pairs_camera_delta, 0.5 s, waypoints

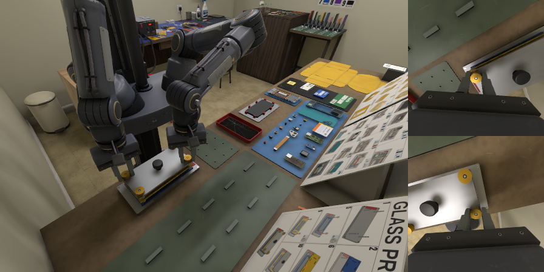R -234 114 575, -2 76 65, -81 37 -45, 25. L -53 71 628, -1 76 65, -98 13 -17, 25. Base. Camera 533, 1 -76 -65

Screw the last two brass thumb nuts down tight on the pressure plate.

R: position x=+1 y=-1 z=+2 rotation rx=+0.1 ry=+0.7 rz=+0.6 grip=+10 | L: position x=+0 y=+0 z=+1 rotation rx=+0.1 ry=+0.4 rz=+0.3 grip=+10 | base forward=+0 left=+0 turn_left=+0.0
